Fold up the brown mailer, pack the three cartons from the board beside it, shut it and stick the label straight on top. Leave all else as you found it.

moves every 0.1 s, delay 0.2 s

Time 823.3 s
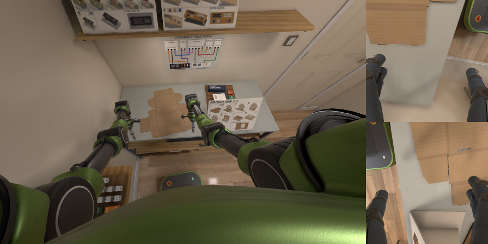C562 R515724365500600500482500598126t500425646i512574647m488574647e535637305 L399724351500600500518500402126t500575645i512426647m488426647e420628295

R501499499 L501498498
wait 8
R500499500501499501500t500501500i500499500m500499500 L502499500501502501500
R496498509506494506500t500502501i500498501m500498501 L509500510505509504500
R493496519512487512500t500509503i500493502m500493502 L517501521509518508500
R491493526516482516500t500504500i500496500m500496500 L525499529511525511500
R490491529519479517500t500506499i500493499m500493499 L529497531512528513500
R491488528519478515500t500501500i500501500m500501500 L532493531513529513500
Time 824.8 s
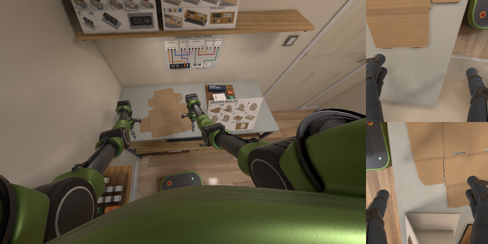C562 R514724368495600505477494597126t500428647i512571648m488571648e536638303 L401724354497600504509505401126t500575645i512426647m488426647e424629294

R492485527520477514500t500508502i500494501m500494501 L534491530513529513500
R493481524520476512500t500504499i500495499m500495499 L537488528513529512500
R494479522521475510500t500507498i500491499m500491499 L539485527513529512500
R496477519521475508500t500506498i500492499m500492499 L541482524513529513500
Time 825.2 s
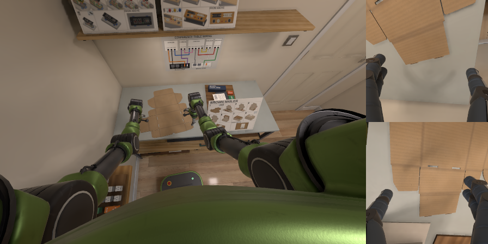C562 R510720378473594522457468585116t500434647i512567648m488567648e538641299 L411723365487597521475517405126t500575645i512426647m488426647e433634290

R498476517521475506500t500501500i500499500m500499500 L543479522512529513500
R500475515521475505500t500510501i500492501m500492501 L545476519512529514500
R501473513521474503500t500506500i500494500m500494500 L547473517512529514500
R502473511521474501500t500509499i500490499m500490499 L549470514512529514500
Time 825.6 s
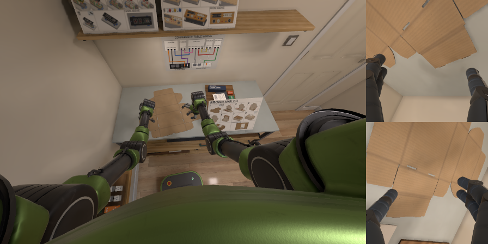C562 R508713386456584532441446560098t500442646i512557647m488557647e541643294 L424718375483590539443524421126t500575645i512426647m488426647e442640283

R504471509521474499500t500500499i500500499m500500499 L551467511512529514500
R506471506521475496500t500510500i500493500m500493500 L553464506513529514500
R508471505522475495500t500506499i500494499m500494499 L553462502513529515500
R509472503521475493500t500511491i500488492m500488492 L554459498513528515500
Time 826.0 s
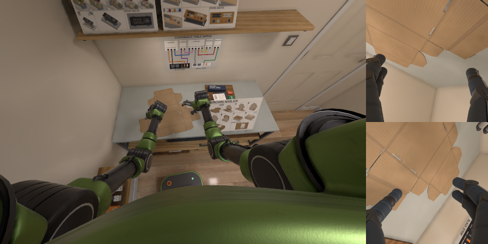C562 R509703391443574536428434521083t500449646i512550647m488550647e543646288 L442707381486580558415520452126t500575645i512426647m488426647e449645272

R510472502520477492500t500512485i500488487m500488487 L551458495512526515500
R508480501515484493500t500511486i500489486m500489486 L537469495509518511500
Rt500508494i500494495m500494495 L520483496
Rt500505499i500497499m500497499
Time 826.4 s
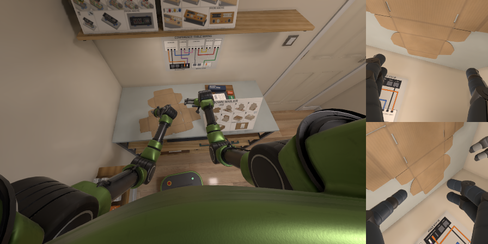C562 R512693392438570536422439484054t500464635i512535637m488535637e545648284 L460693381494570571402509483126t500575645i512426647m488426647e451648262

Rt500501499i500499498m500499498 L501498499501501500500
Rt500501498i500498497m500498497
hold
Rt500502499i500500499m500500499
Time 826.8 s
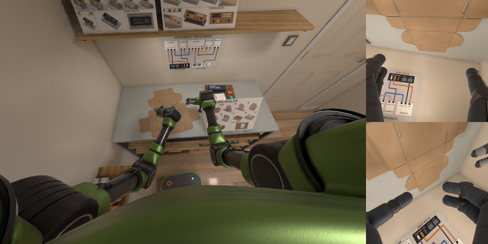C562 R512692393438570536421442478044t500470632i512531633m488531633e545649283 L463690381495567574401506489126t500575645i512426647m488426647e451649261

R499498498t500501499i500499499m500499499
R499498497i500499500m500499500 L499499498
L499499498
R499498498i500499500m500499500
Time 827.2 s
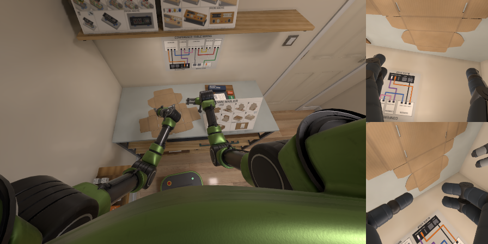C562 R512692393438570537422442478041t500471629i512529631m488529631e545649283 L463690381496567574401506489126t500575645i512426647m488426647e451649261

hold
hold
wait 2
B505497503
B516492509
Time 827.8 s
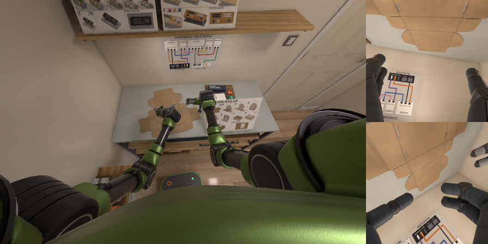C562 R512691392438570537422442478040t500471629i512528631m488528631e545649282 L463690380496567574401506489126t500575645i512426647m488426647e451649261

B528486516
B537480521
B544477525
B548476527
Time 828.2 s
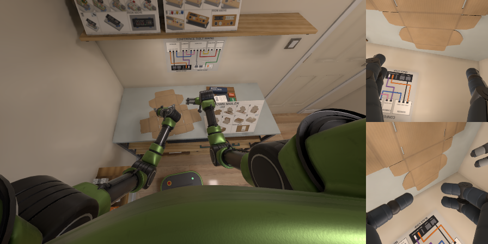C562 R512691394438570537421442478040t500471629i512528631m488528631e546649289 L463690382496567574401506489126t500575645i512426647m488426647e452649266

B547476527
B543477525
B536481521
B527487515
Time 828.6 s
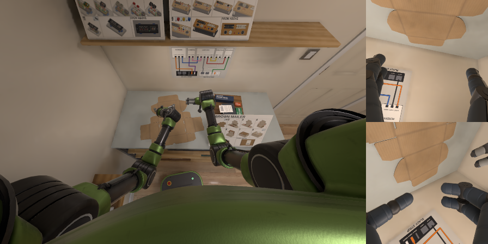C562 R512692392438570536422442478040t500471629i512528631m488528631e544648281 L462691380496568574401506489126t500575645i512426647m488426647e450649260

B515493509
hold
hold
hold
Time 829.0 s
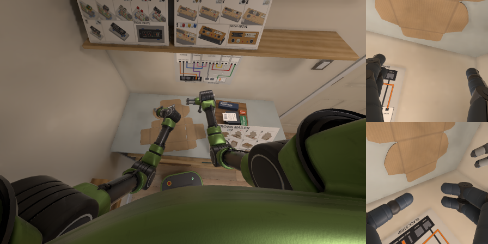C562 R512692391438570536422442478040t500471629i512528631m488528631e544649279 L462691379496568574401506489126t500575645i512426647m488426647e450649258

hold
hold
hold
hold
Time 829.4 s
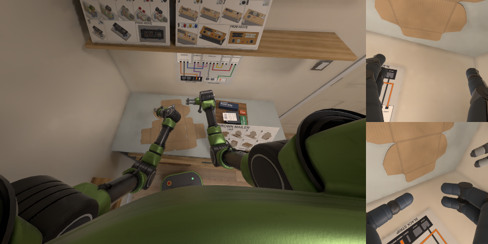C562 R512691393438570537421442478040t500471629i512528631m488528631e545649284 L463690381496567574401506489126t500575645i512426647m488426647e451649262

hold
hold
hold
hold
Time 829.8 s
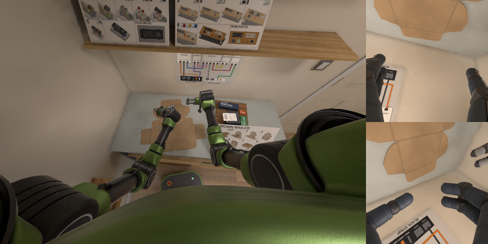C562 R512692392438570536422442478040t500471629i512528631m488528631e545649282 L463691380496567574401506489126t500575645i512426647m488426647e451649260

hold
hold
R500501499 L500501499
R500505498e500506501 L500505498e500506501
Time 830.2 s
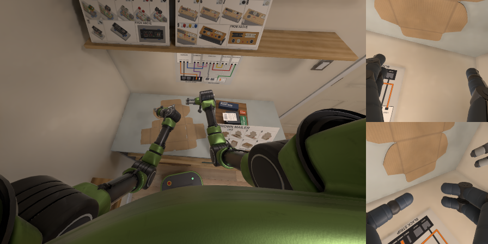C562 R512691392438570537422442478040t500471629i512528631m488528631e545649283 L463690380496567574401506489126t500575645i512426647m488426647e451649261

R500513498e500514501 L500513498e500514501
R500522498e500522501 L499522498e500522501
R499529499e500526501 L499530499e500526502
R499532500e500527501 L499533500e500527502
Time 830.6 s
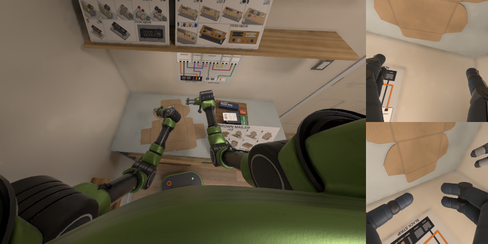C562 R512692392438570537422442478040t500471629i512528631m488528631e545649282 L463691380496567574401506489126t500575645i512426647m488426647e451649261

R499530500e500527501 L500531499e500527502
R500527499e500527501 L500527499e500527501
R500526498e500527501 L500526498e500527501
R500526498e500527501 L500526498e500527501
